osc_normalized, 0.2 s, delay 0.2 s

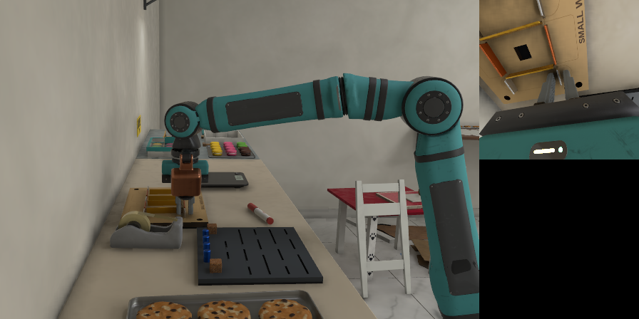R 611 -413 33, 0 0 -100, -95 31 0, 18. Base. Camera 999 682 404, -43 -88 -20, -90 43 3

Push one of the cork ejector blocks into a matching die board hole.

[-0.029, 0.179, 0.113, 0.003, 0.002, -0.014, 0.68, 0.000, 0.000, 0.000]
